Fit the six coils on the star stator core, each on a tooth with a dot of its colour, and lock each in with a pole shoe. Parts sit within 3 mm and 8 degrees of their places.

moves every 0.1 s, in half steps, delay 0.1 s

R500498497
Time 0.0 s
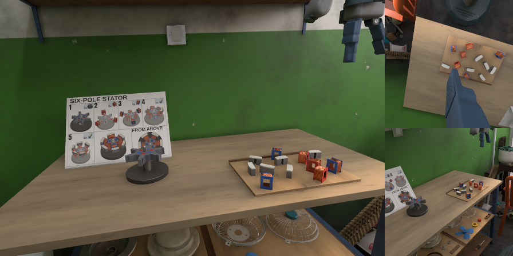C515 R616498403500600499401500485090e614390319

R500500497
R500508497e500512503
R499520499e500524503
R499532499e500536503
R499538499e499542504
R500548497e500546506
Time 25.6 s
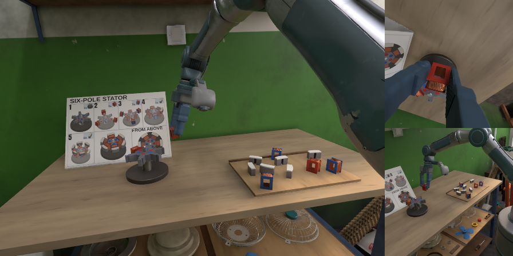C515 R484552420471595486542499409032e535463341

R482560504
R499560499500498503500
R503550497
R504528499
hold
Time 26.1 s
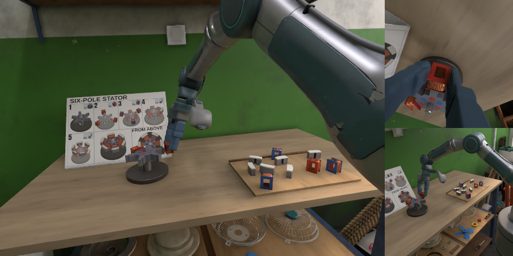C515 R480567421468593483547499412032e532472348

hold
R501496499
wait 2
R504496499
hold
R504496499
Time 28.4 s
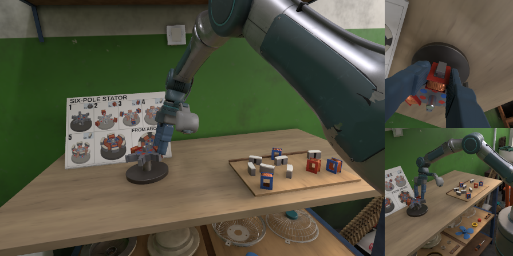C515 R470567416470594484547499411032e527471346

R501498499500500500507
hold
hold
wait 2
R503496497
R504496496
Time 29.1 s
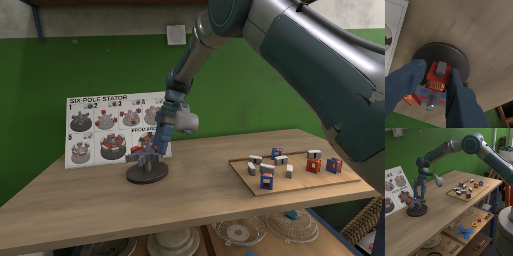C515 R470567416470594483547499412039e526471346

R506484494
R504460496
R506438497501502499500
R510426496501506499500
R520434495501514496500
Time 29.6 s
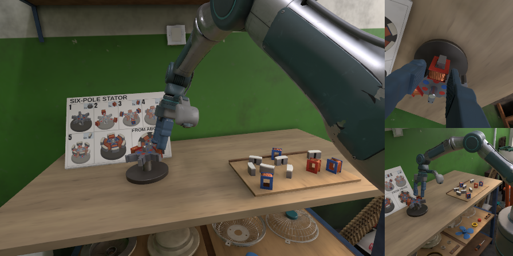C515 R470562416470594484546500411039e528468344

R537458495502524493500
R547484494500532492500
R550496494500534492500
R550498494503534492500
R550500494503534492500
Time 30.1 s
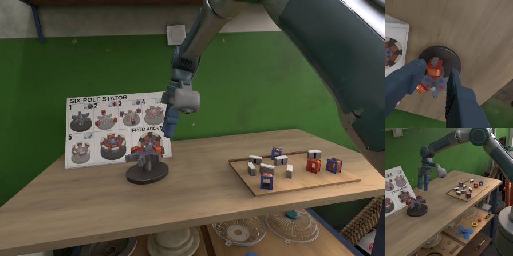C515 R479552414473596491525498403039e533460337

R551500492502536493500
R550500494503536494500
R550500494503534494500
R548500492504534496500
R548500495504534496500
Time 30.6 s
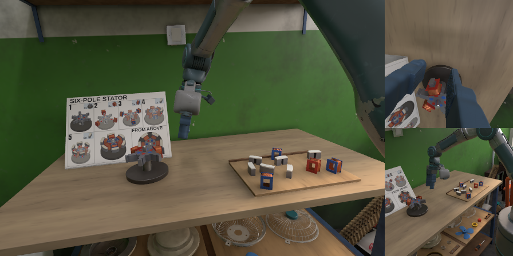C515 R492552413478597502492500400039e538453329

R550498494504536496500
R548500492504536496500
R548500492504534499500
R550500494504534499500
R550500494504536499500
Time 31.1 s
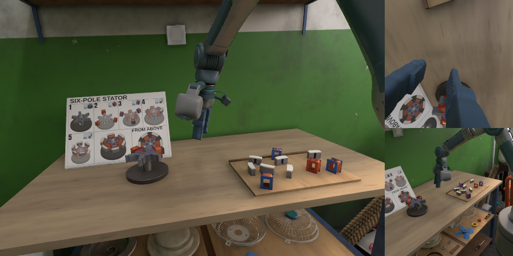C515 R503553411483598511463504407039e543448323

R548500492504536499500
R550500491503536500500
R551500492503534500500
R551500492503534500500
R550500494503536500500
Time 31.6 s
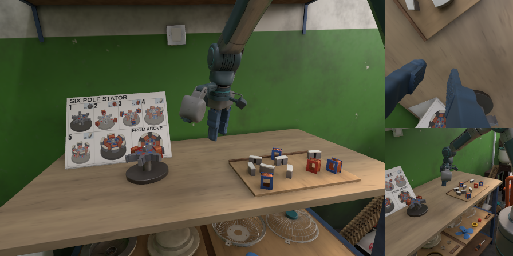C515 R516554410488597519435507424039e548444317

R548500492504536501500
R550500491504536501500
R552500491501536501500
R551500492501536501500
R548502492501534501500
